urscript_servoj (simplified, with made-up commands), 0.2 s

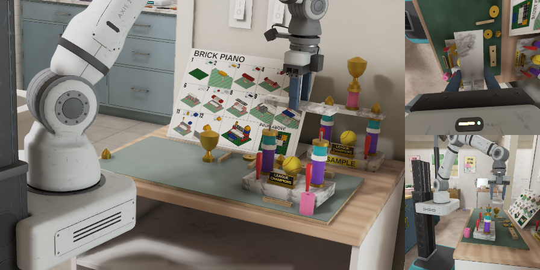R joints 26 28 92 1 59 60, 568 -243 211, 1 1 -100, 100 8 1, 51. Torso joints 485. Base. Camera -814 -917 568, 79 54 -28, 57 -82 5
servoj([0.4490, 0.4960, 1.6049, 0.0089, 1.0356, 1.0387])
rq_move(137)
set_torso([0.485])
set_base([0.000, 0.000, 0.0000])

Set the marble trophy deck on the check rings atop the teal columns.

servoj([0.4688, 0.5173, 1.5850, 0.0014, 1.0312, 1.0279])
rq_move(159)
